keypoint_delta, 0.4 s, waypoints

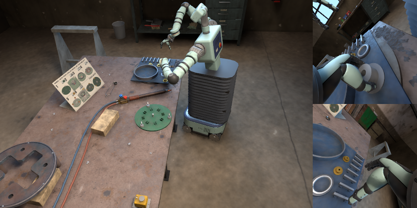R 14 1160 2098, 0 100 0, -90 0 44, 81, tips 13 -10 103, 18 89 104, 3 89 105. L -5 1314 1907, 0 100 0, 8 0 -100, 45, tips 13 -10 104, 18 -68 106, 4 -67 106. Base. Camera 1361, -4 67 74, 100 7 0

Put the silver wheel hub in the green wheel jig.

R501500500499500500499499500 L500486500497499518500500481t503465490i499521495m500511497 B500500500
